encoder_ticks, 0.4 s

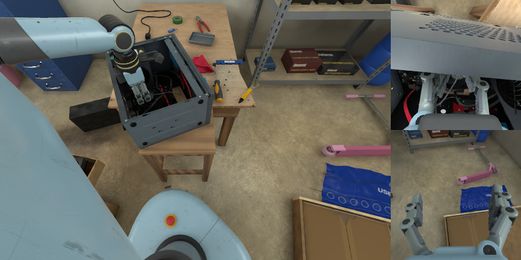R joints -3 13 95 36 -29 138, 526 -268 615, 83 21 -52, 36 -91 21, 104. L joints -15 41 95 39 -73 168, 281 468 526, 1 1 -100, 28 96 1, 18. Torso joints 323. Camera 127 47 979, 36 36 -86, 70 -71 0
2009,2192,3128,2461,1715,3619,104,1877,2512,3133,2494,1222,3955,18,323

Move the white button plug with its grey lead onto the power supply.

2010,2192,3128,2460,1715,3619,104,1881,2509,3126,2492,1223,3950,15,323
